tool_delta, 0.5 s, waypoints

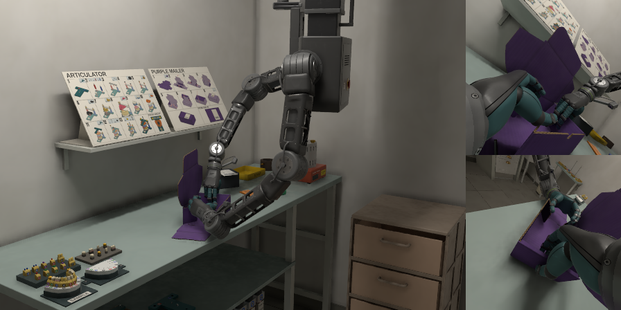R -74 631 2104, 2 100 6, -24 6 -97, 24, tips 15 29 124, 24 68 125, 6 68 125, -10 41 61. L -102 591 1963, 21 11 97, 92 32 -24, 52, tips 23 -16 125, 21 -83 125, 4 -84 125, -10 -86 121. Base. Camera 671, 0 20 98, 100 0 0

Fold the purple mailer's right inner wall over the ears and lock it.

R502494499500500500480t501515496i500492498m500491497r500500500 L493509501501502498505t491505500i500500500m500501500r498502500 B500500500
